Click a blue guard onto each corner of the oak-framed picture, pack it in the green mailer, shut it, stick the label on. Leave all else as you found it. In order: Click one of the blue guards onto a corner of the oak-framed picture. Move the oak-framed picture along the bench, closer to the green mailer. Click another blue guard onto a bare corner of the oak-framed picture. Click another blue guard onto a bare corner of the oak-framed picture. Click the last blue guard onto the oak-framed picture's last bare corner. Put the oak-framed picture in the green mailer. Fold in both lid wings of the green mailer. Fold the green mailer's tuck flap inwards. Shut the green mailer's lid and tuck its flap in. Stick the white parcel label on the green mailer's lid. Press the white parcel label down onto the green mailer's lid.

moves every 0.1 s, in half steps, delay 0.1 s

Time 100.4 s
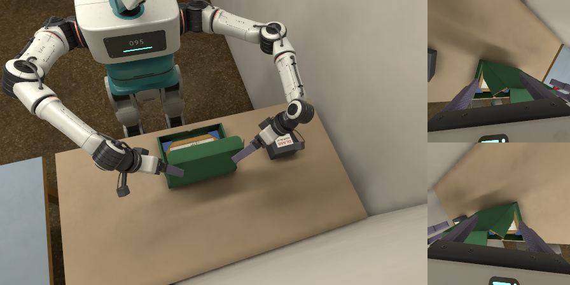C566 R482723318545588514412542521117e393655355 L550724338455588486438458434118e568669421

R500502500
R500502500
hold
hold
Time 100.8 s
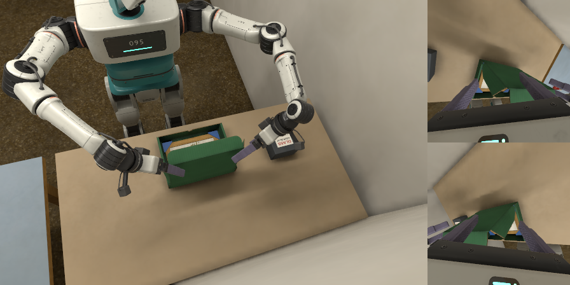C566 R482724318545588513412542521117e393655355 L549724338455588486438458434118e568669421

R513500509500498500500 L484500501
R527502520 L468502502
R533502524498498500500 L462500502
R531500522498498500500 L462500502498502500500
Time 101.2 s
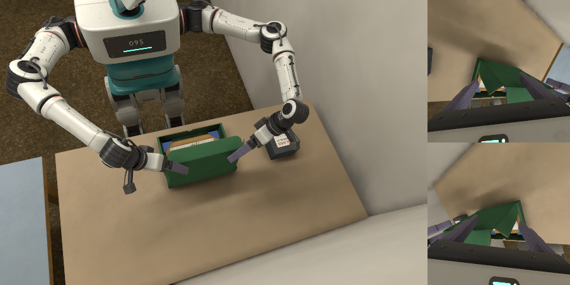C566 R486724321545588514412542520117e395655355 L545724338455588487438458434118e568669422

R529500520 L462502502
R529502518500498500500 L464502500
R533502518 L464502498
R531504522498498498500 L464504502500504502500
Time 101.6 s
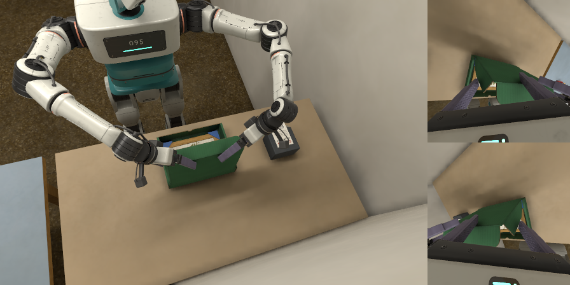C566 R492724325545588514411542519118e399654356 L537724338456589486437458435118e569668423

R518510535496494498500 L467510518498506500500e507496514
R501516544496492498500 L472516534496508500500e516498531
R493520550496490498500 L477520545494510500500e522506539
R491524550494490498500 L479522547494512500500e521510541
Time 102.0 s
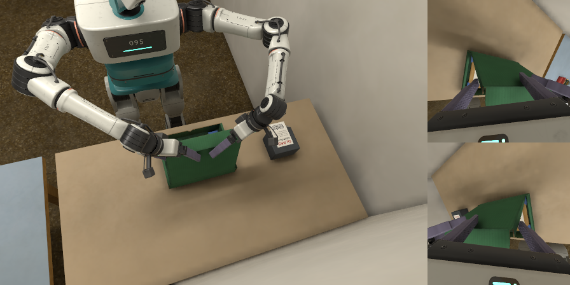C566 R495727333545588514411543514118e399653357 L530727343456589487433457439118e570668426

R491528550494488498500e482484507 L483528545494512500500
R489534547496488498500 L483532545494512500500
R489538543496488500500 L485536541494512500500
R489540541494486500500 L485540539496512500500
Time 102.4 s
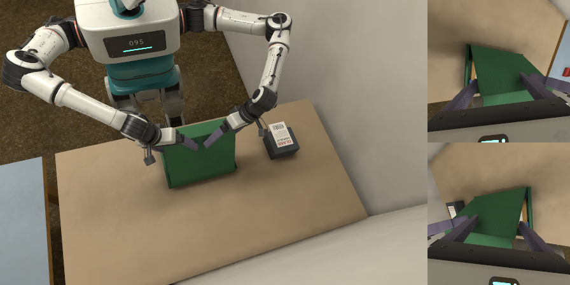C566 R492734344545588513411545503118e394650358 L526734355456588486427455449118e575672437

R490542537494486500500 L488542537494512500500
R492544534494488500500 L488544533494512500500
R494542530494488498500 L488542529494512500500
R494536526496490498500 L490538523496510500500
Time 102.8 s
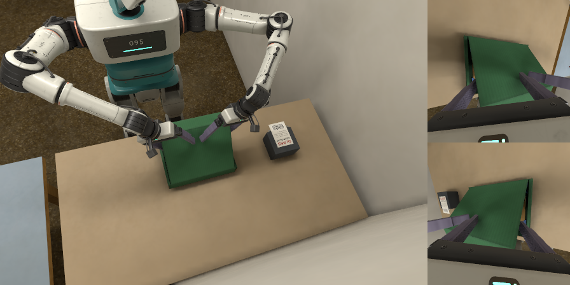C566 R490742351545588513411546493118e394650357 L524742361455588486423454456118e577675441

R497522514 L493522512498506500500
R500508504500498500500 L498508504
hold
hold
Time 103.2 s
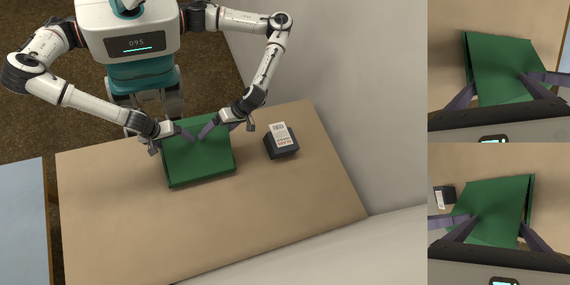C566 R490746354545588513412546489118e394651357 L523746364455588486421454460118e578677443

hold
hold
R486512501500500500510 L511508509500502500500e501498508
R470524502 L525518516498504500500
